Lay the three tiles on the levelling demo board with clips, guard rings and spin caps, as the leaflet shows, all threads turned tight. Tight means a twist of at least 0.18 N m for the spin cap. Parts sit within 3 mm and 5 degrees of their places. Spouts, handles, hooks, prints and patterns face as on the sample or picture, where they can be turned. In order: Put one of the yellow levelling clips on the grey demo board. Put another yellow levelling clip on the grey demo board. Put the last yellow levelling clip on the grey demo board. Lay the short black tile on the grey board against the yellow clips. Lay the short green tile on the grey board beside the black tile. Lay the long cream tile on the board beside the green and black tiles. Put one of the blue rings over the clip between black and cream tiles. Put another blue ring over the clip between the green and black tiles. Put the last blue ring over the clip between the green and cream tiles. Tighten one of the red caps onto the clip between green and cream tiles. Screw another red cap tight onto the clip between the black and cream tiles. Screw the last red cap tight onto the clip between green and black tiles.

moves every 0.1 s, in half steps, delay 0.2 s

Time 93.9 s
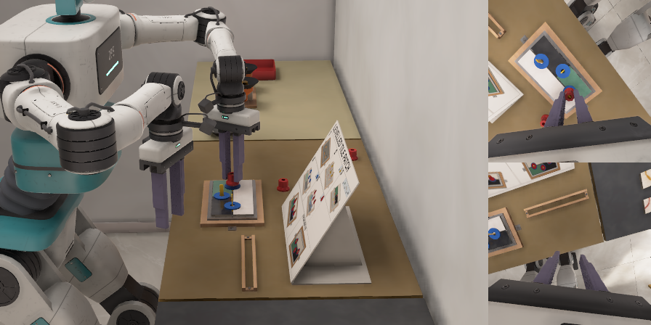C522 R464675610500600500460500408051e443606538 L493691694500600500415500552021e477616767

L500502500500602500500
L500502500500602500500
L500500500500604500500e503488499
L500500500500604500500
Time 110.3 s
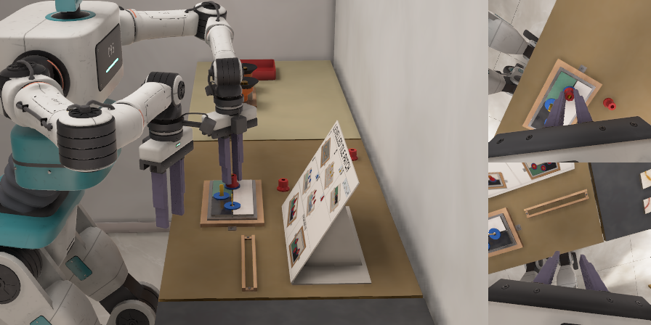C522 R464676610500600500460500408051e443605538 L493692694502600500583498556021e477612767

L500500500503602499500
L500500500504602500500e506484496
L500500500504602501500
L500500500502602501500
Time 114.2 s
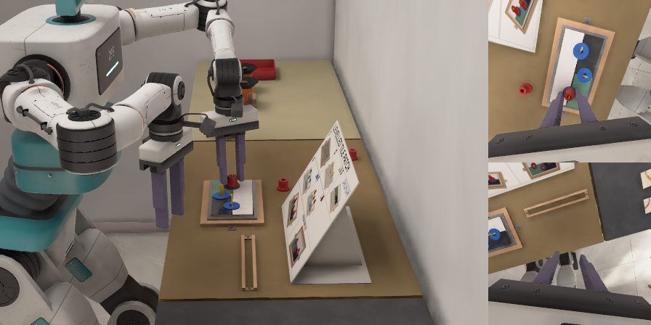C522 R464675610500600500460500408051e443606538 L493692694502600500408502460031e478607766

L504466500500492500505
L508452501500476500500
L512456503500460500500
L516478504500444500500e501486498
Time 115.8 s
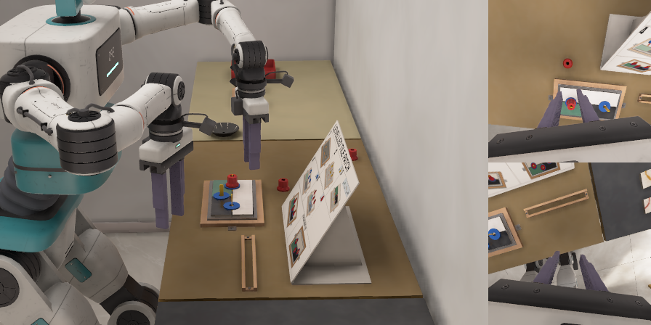C522 R464676610500600500460500408051e443606538 L505683697500600502532502405036e479602764

L520500504500432500500
L518502503500434500500
L517502505501434498500
L517500505501432498500e500494500
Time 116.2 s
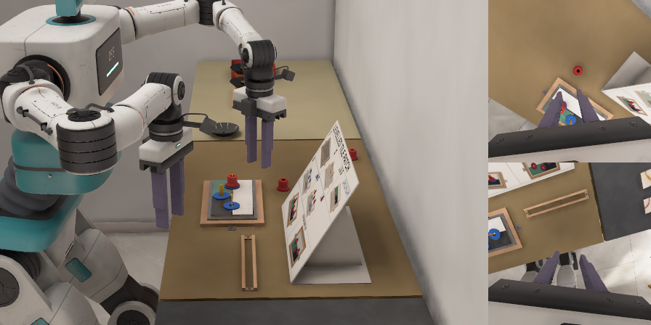C522 R464675610500600500460500408051e443606538 L509683697499600501575502434036e479602764

L518500503498432499500e501492498
L520500504498434499500
L519500505501434498500
L517500505501432498500
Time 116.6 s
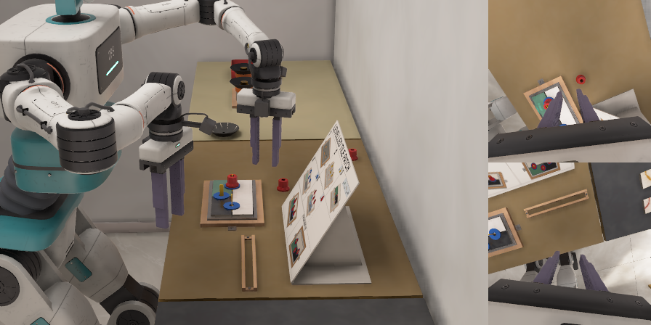C522 R464675610500600500460500408051e443606538 L513683698499600500598501479036e479602763

L518500503500432500500
L518500503500434500500
L520500504501434498500
L519500505501432498500
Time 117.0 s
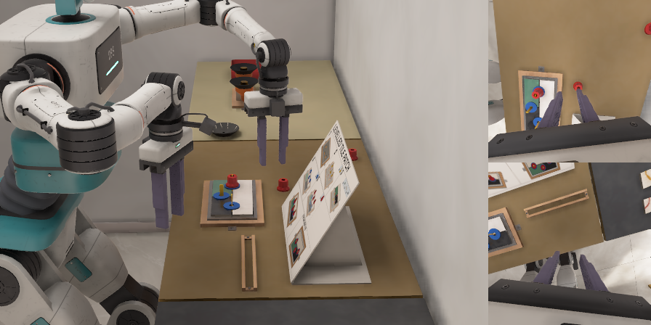C522 R464676610500600500460500408051e443606538 L517683699499600500595501530036e480602763

L517502505500432500500
L518504503500434500500e502494494
L516512502501444498500
L512526503501462498500
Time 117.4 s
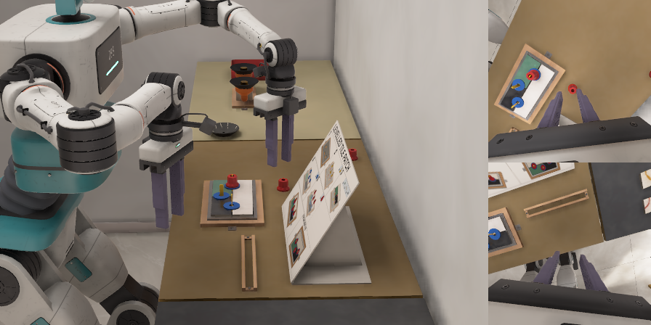C522 R464675610500600500460500408051e443606538 L521683700499600500568501573036e480602762

L506534502500480500500
L502524501
L500510500
hold
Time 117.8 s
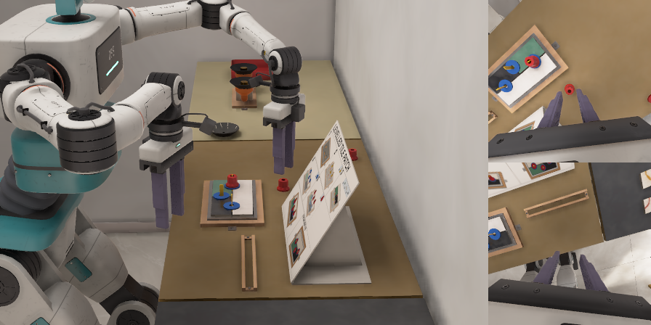C522 R464676610500600500460500408051e443606538 L523689701499600500548500588036e481604760

L500500500
hold
L500500500
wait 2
L500508500
L500516500
L500524500501498498500
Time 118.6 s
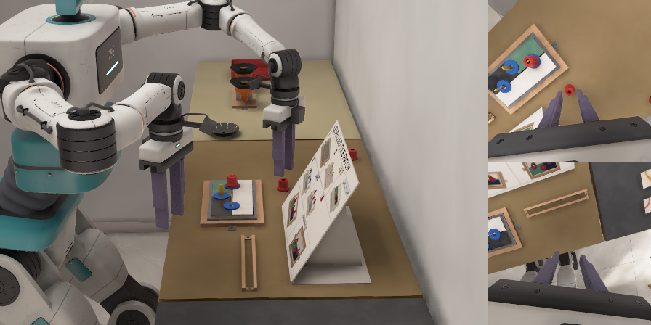C522 R464675610500600500460500408051e443606538 L523689701499600500548500588036e481604760

L500528500
L498526499
L500520500
L500514500
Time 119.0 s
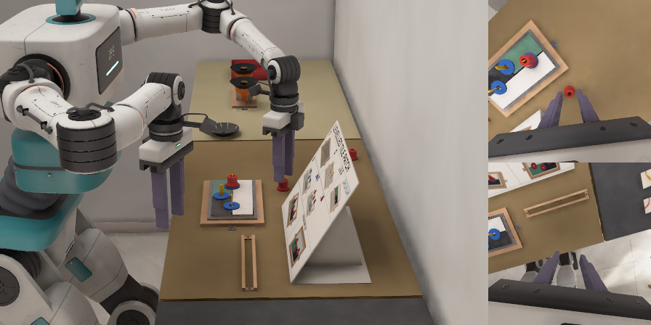C522 R464675610500600500460500408051e443606538 L523694701500600501548499588036e482606759

L500512500
hold
L500502500
L500500500498500499478
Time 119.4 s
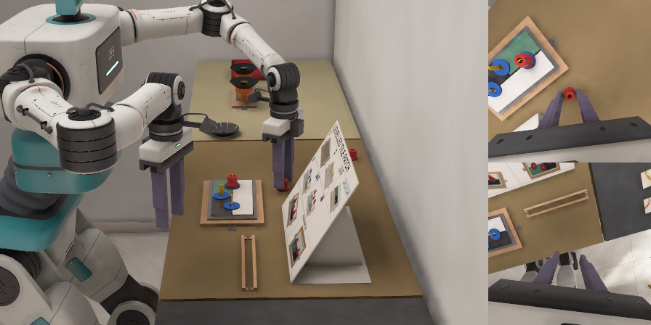C522 R464675610500600500460500408051e443606538 L523697701500600500548499588036e482608759

hold
hold
hold
hold
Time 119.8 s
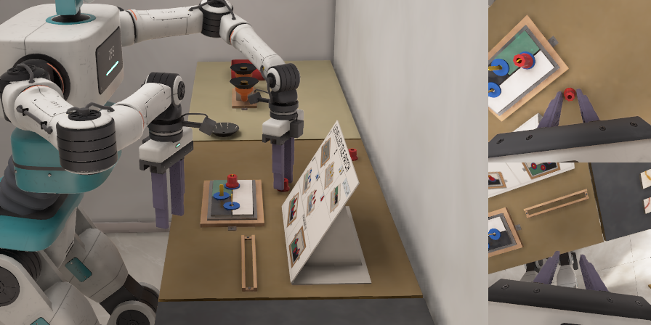C522 R464675610500600500460500408051e443606538 L523698701501600500548500588035e482608759

hold
hold
L500500500500500500490
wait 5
L500488500
L499474497500498500500
L488466487500482500500
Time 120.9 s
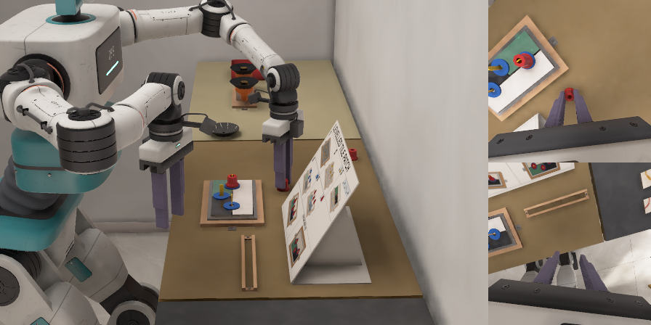C522 R464676610500600500460500408051e443606538 L523698701500600500548500588021e482608760

L474466473501464503500
L466470461502448501500
L459480452500438500500
L456484448500434500500e509480478
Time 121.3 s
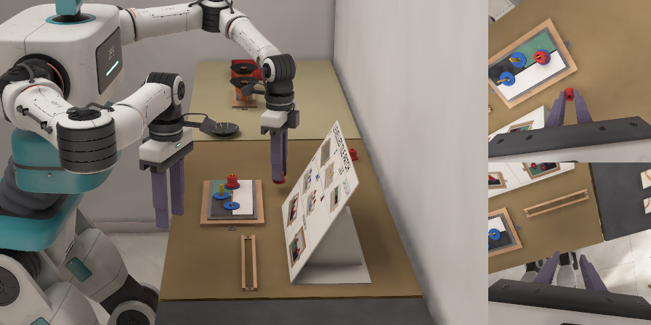C522 R464675610500600500460500408051e443606538 L520691696500600500530500595021e482605759

L455484450499434502500
L455484450499434502500
L455486450500432500500
L456486448500432500500
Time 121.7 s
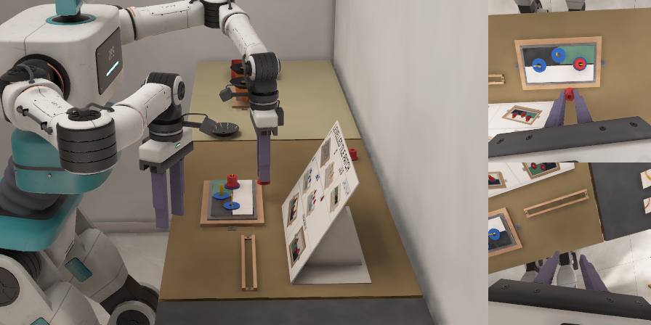C522 R464676610500600500460500408051e443606538 L510687686500600500481500598021e484602754

L456484448499432502500
L457484451499434502500
L458486453500436500500
L466492461500446500500
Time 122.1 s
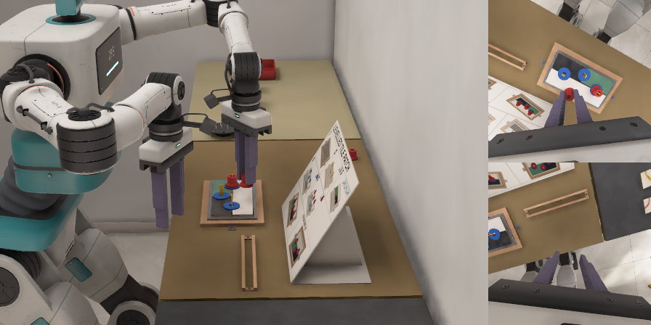C522 R464675610500600500460500408051e443606538 L500684674500600500436500577021e486599747

L475498471500462500500
L487504484497480501500
L496508494498492499500
L500506500500498500500
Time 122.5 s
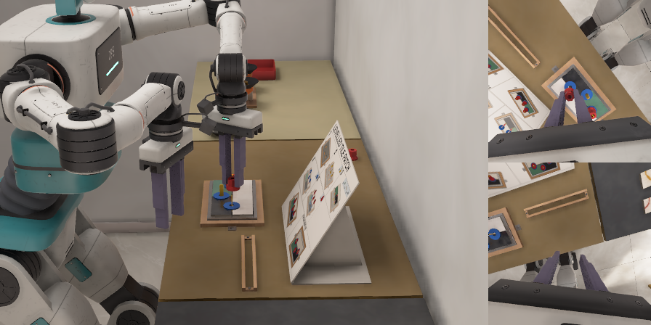C522 R464676610500600500460500408051e443606538 L494682667500600500414500551021e488597740

hold
hold
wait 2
L500502500500488500500
L499504502500476500500e500494496
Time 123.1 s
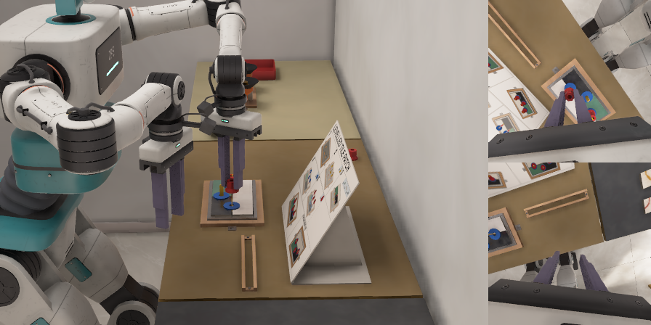C522 R464675610500600500460500408051e443606538 L493683667500600500413500548021e488598739

L499506502500466500500
L500506500500464500500
L500508500500476500500
L500510500
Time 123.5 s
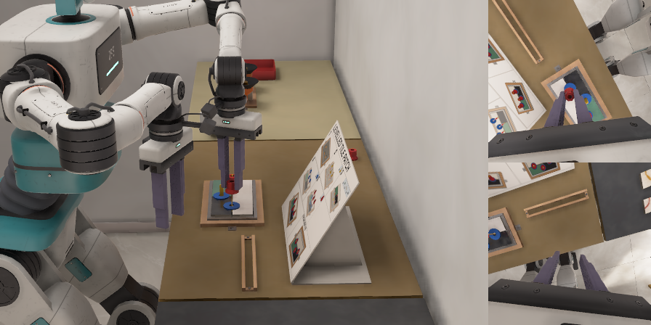C522 R464675610500600500460500408051e443606538 L493684667500600500406500534021e488597739

L500512500500498500500
L500514500
L500518500
L500522500
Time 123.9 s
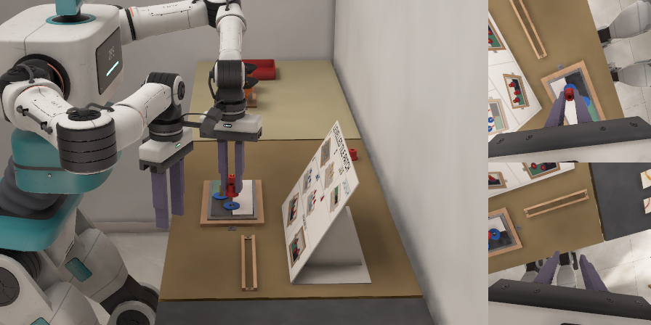C522 R464676610500600500460500408051e443606538 L493686667500600500403500523021e488598739

L500518500
L500512500
hold
hold
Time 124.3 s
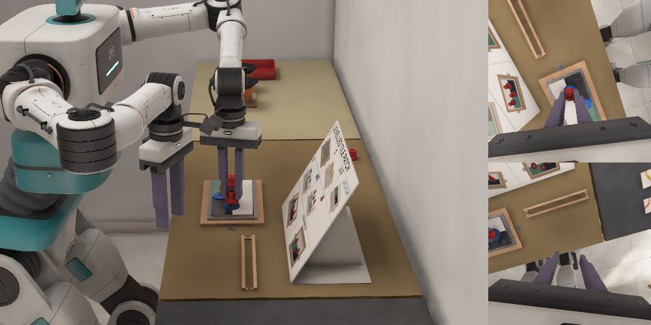C522 R464676610500600500460500408051e443606538 L493690667500600500403500523021e488601738

L500502500500526500500
L500502500500554500500
L500504500500580500500
L500502500500600500500
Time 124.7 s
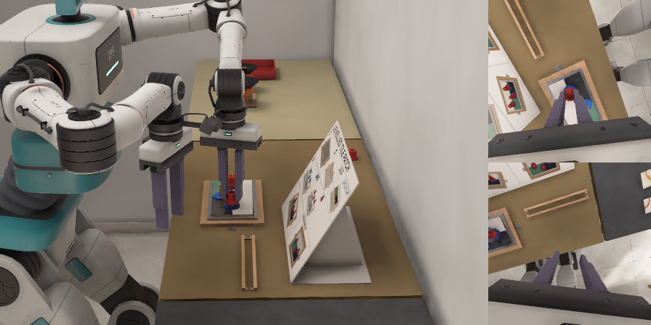C522 R464675610500600500460500408051e443606538 L493690667500600500405500530021e488601738

L499502502500610500500e499496502
L499502502500610500500
L499502502500610500500
L499502502500610500500
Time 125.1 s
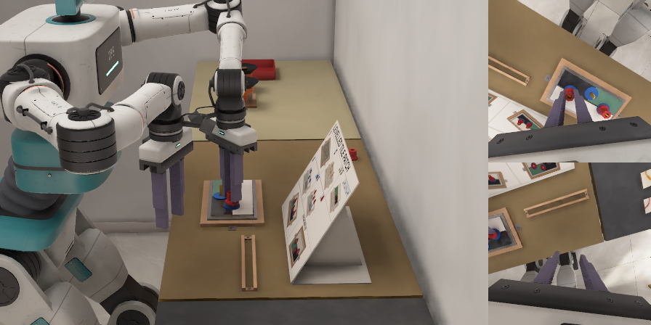C522 R464676610500600500460500408051e443606538 L493691667500600500446500584021e488601738

L499502502500610500500
L500502500500610500500
L500502500502610501500
L499502502500610500500e500500500
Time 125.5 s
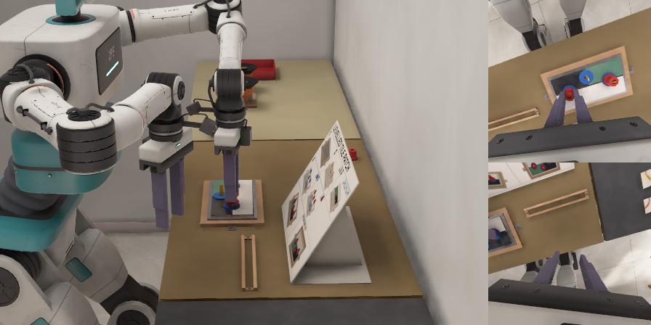C522 R464675610500600500460500408051e443606538 L493691667500600499526501597021e488602739

L499502502500610500500
L499502502500608500500
L500502500502608501500
L502502501502610501500
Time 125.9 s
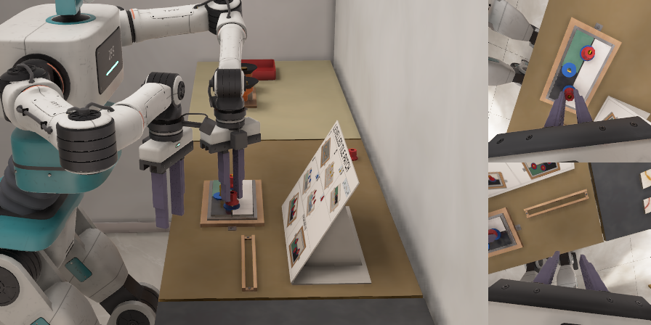C522 R464675610500600500460500408051e443606538 L493691667500600499584500555021e488602739

L502502501500610500500e500498500
L500502500500610500500
L500502500500610500500
L500502500500610500500
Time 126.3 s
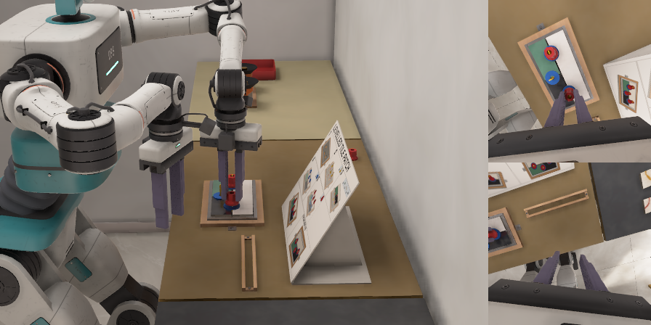C522 R464675610500600500460500408051e443606538 L493691667500600499594500466021e488603739

L500502500500608500500
L500502500500608500500
L500502500500610500500
L500502500500610500500e500494494
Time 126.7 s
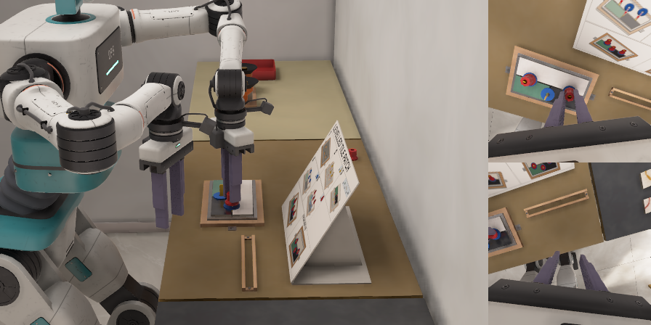C522 R464676610500600500460500408051e443606538 L493691667500600499538500408021e488604739

L500502500500610500500
L500502500500610500500
L500502500500610500500
L500502500501606498500
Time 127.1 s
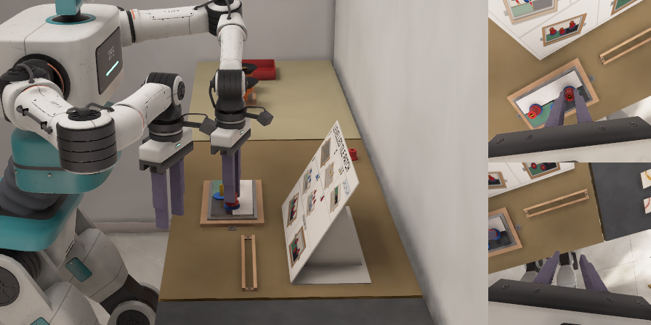C522 R464676610500600500460500408051e443606538 L493691667500600500458500409021e488603739

L500500500501588498500
L500500500502566501510
L500502500502536501500
L500500500500512500500
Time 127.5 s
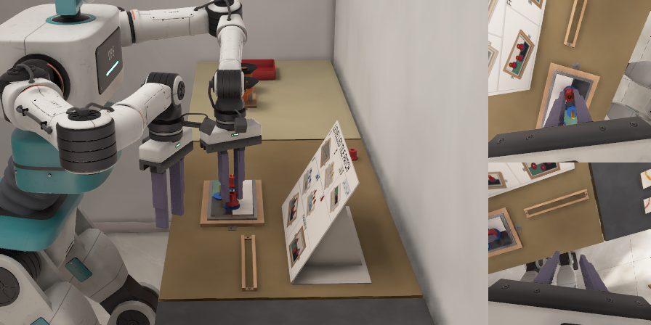C522 R464675610500600500460500408051e443606538 L493691667500600500407500464021e488604739

hold
L500500500500496500500
L500500500500476500500
L500500500500452500500
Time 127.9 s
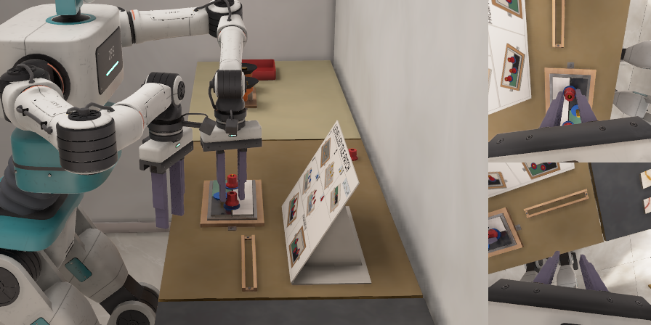C522 R464675610500600500460500408051e443606538 L493691667500600500402500479031e489604739

L500500500500426500500
L500500500500406500500e499492502
L500500500500398500500
L500500500500398500500
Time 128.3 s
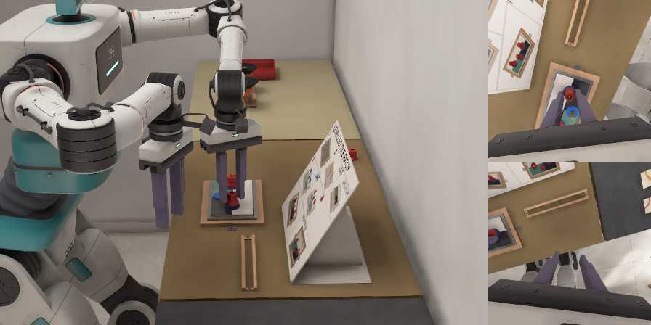C522 R464675610500600500460500408051e443606538 L493691667500600500415500448031e489605739

L500500500500396500500
L502500501500396500500
L500500500500398500500
L500500500500398500500
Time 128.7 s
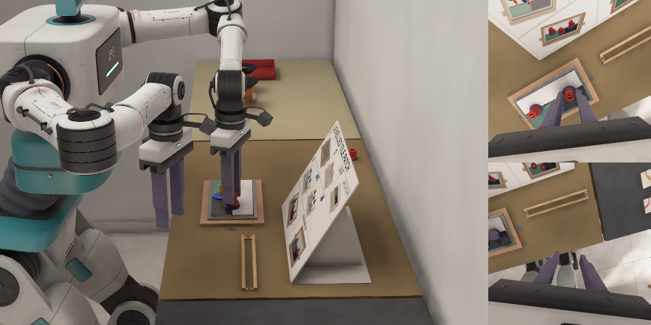C522 R464675610500600500460500408051e443606538 L493691667500600500476500403031e488604739

L500500500500396500500e499490502
L500500500500396500500
L500500500500398500500
L500500500500398500500
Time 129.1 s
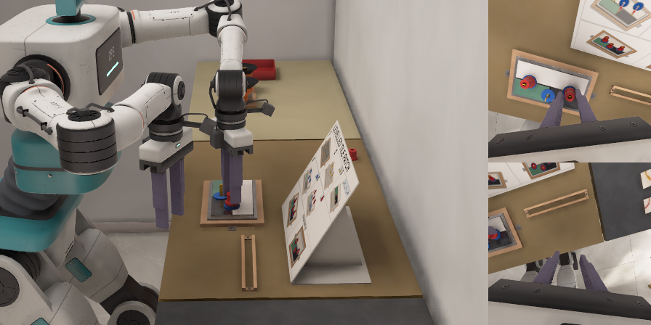C522 R464675610500600500460500408051e443606538 L493691667499600500551500414031e488603739

L500500500500396500500
L500500500500396500500
L500500500501398498500
L500500500501398498500
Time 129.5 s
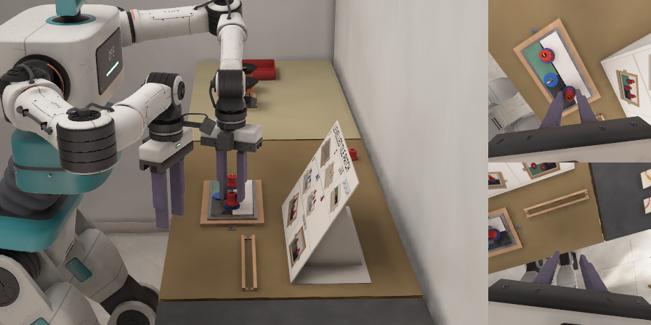C522 R464676610500600500460500408051e443606538 L493691667500600500597500475031e488603739

L500500500500398500500e499490502
L500500500500396500500
L500500500500396500500
L500500500500398500500
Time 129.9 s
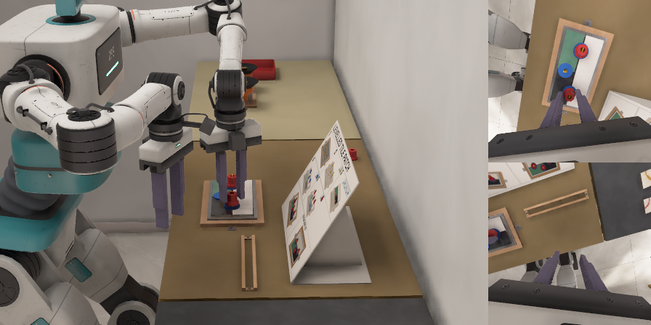C522 R464676610500600500460500408051e443606538 L493691667500600500587500550031e488603739

L500500500500398500500
L500500500500396500500
L500500500500396500500
L500498500501398498500
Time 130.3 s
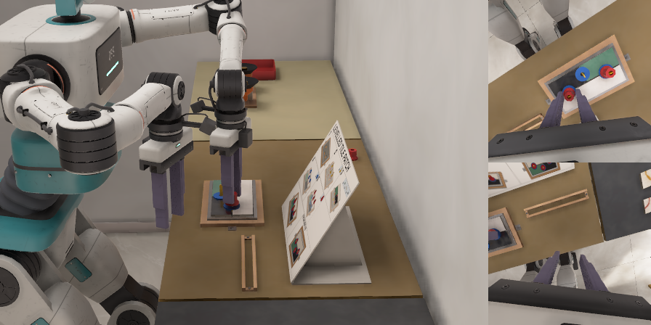C522 R464675610500600500460500408051e443606538 L493691667500600500527500596031e488602739

L500500500501398498500e500490494
L500500500500400500500
L500500500500416500500
L500500500500438500500
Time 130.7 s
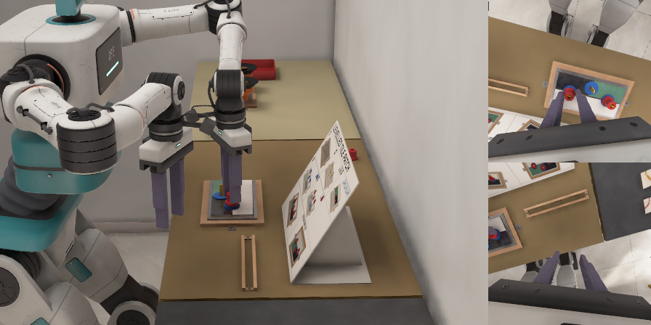C522 R464675610500600500460500408051e443606538 L493691667501600500451500587031e488602738

L500500500500466500500
hold
hold
L500500500500500500484
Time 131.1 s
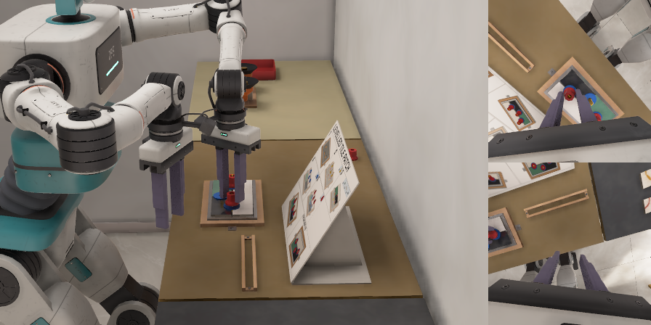C522 R464676610500600500460500408051e443606538 L493691667500600500416500555031e488601738

hold
hold
hold
hold
hold
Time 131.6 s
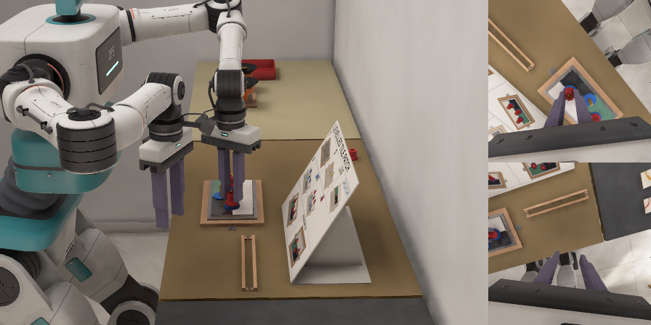C522 R464676610500600500460500408051e443606538 L493691667500600500416500554021e488601738

hold
L500500500500500500490
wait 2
L500500500500524500500
L500500500500552500500
L498500499500576500500
L498500499500592500500
L500500500500600500500
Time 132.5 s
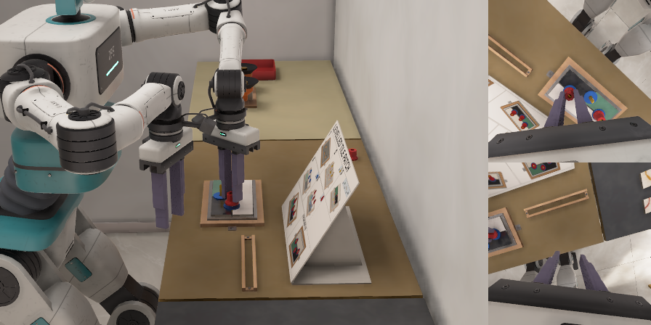C522 R464676610500600500460500408051e443606538 L493691667500600500424500565021e488602738

L500500500499604502500e499498502
L500500500501604503500
L498500499500602500500
L497500501500602500500
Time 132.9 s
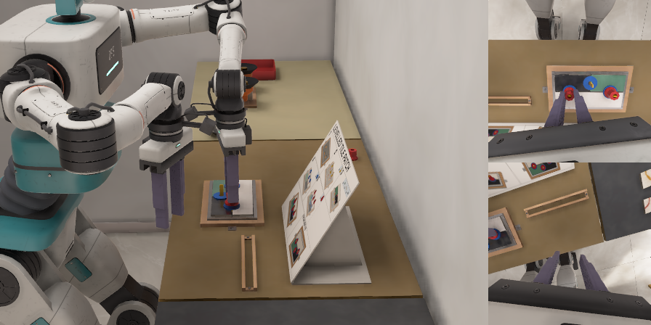C522 R464676610500600500460500408051e443606538 L493691667500600500493500600021e488602739

L499500502500604500500
L499500502500604500500
L499500502502604501500
L499500502502604501500e500496494
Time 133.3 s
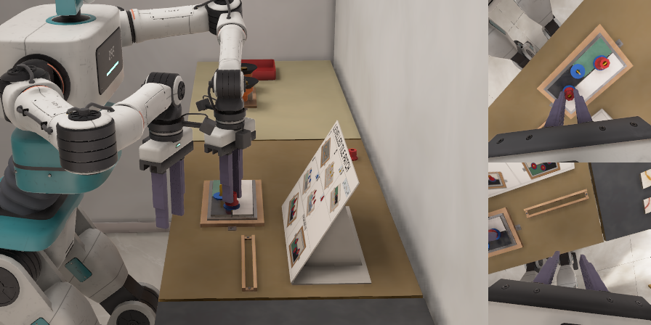C522 R464676610500600500460500408051e443606538 L493691667501600500557500582021e488603739

L499500502502602501500
L499500502502602501500
L501500503502604501500
L501500503502604501500
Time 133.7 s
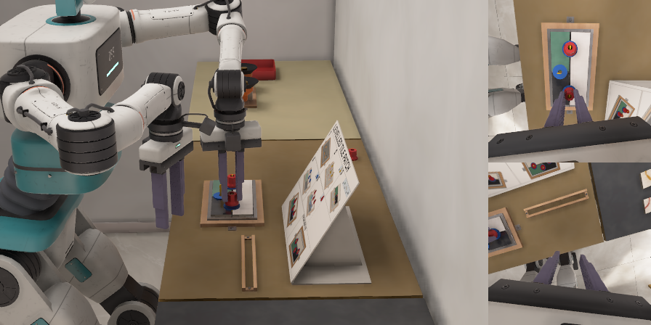C522 R464676610500600500460500408051e443606538 L493691667500600499598500517021e488603739

L501500503500602500500
L501500503500602500500e500498500
L502500501502604501500
L502500501503604499500
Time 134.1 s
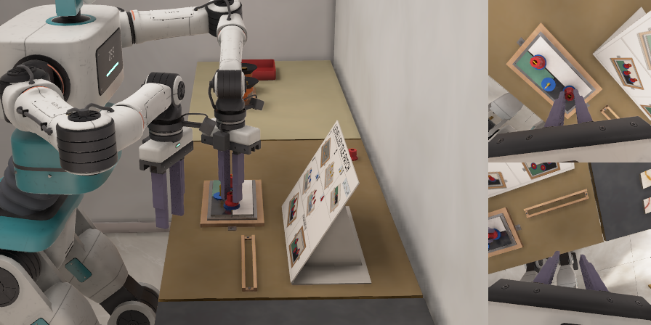C522 R464675610500600500460500408051e443606538 L493691667500600499576500436021e488604740

L502500501501602498500
L502500501500602500500
L500500500500604500500e500498500
L500500500500604500500
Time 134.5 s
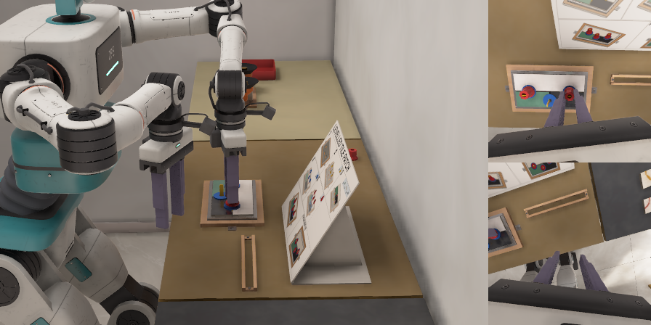C522 R464676610500600500460500408051e443606538 L493691667500600500518500402021e488604739

L500500500501604498500
L500500500500602500500
L500500500500600500500
L500500500500584500500e500496500
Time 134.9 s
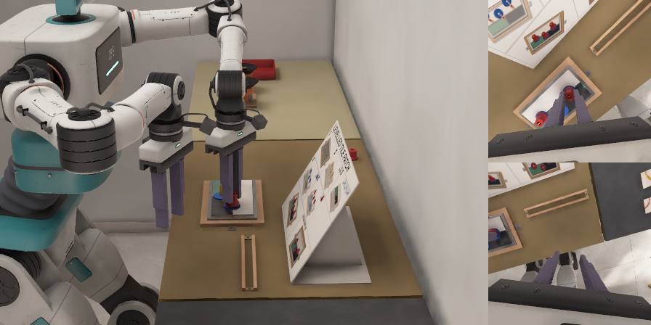C522 R464676610500600500460500408051e443606538 L493691667500600500436500423021e488604739

L500500500500562500510
L500500500500534500500
hold
hold
